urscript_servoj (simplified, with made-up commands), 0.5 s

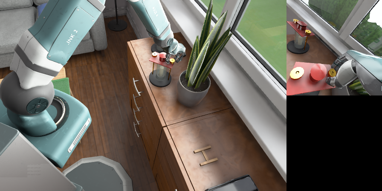R joints 27 42 106 -6 15, 617 -251 160, 9 12 -99, 78 -63 -1, 32, tips 15 23 124, 21 70 125, 4 70 125. Torso joints 763. Base. Camera -91 -354 810, 56 19 -80, 37 -93 3
servoj([0.4739, 0.7409, 1.8453, -0.1083, 0.2629])
rq_move(169)
set_thumb([0.015, 0.023, 0.124])
set_index([0.021, 0.070, 0.125])
set_middle([0.004, 0.070, 0.125])
set_torso([0.763])
set_base([0.000, 0.000, 0.0000])

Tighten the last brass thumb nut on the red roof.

servoj([0.4488, 0.6426, 1.8642, -0.0238, 0.1837])
rq_move(167)
set_index([0.021, 0.071, 0.125])
